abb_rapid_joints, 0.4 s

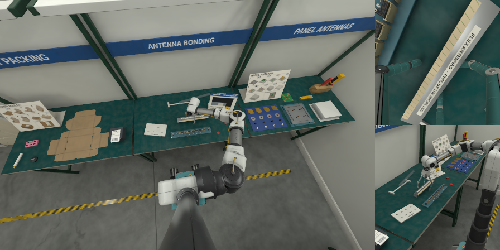R joints 73 33 -101 87 75 -69 58, 613 -159 14, 1 0 -100, 100 1 1, 92, tips 0 -49 200, 43 33 200, -43 33 200. Torso joints 457. Base. Camera 43 -17 1160, 41 -6 -91, -16 -99 0
MoveAbsJ [73.2,32.6,-101.2,86.5,74.9,-69.0,57.6], vmax, fine, tool0;
g_MoveTo 92.5;
Set_thumb [0.0,-49.2,199.6];
Set_index [43.0,33.5,199.5];
Set_middle [-43.0,33.1,199.5];
Set_torso [457.1];
Set_base [0.0,0.0,0.0];

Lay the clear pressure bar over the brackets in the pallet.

MoveAbsJ [72.7,35.4,-101.5,92.5,73.2,-69.4,61.0], vmax, fine, tool0;
g_MoveTo 75.4;
Set_thumb [0.0,-49.0,199.6];
Set_index [40.7,16.9,199.1];
Set_middle [-41.0,16.9,198.9];
Set_base [0.1,0.0,0.0];
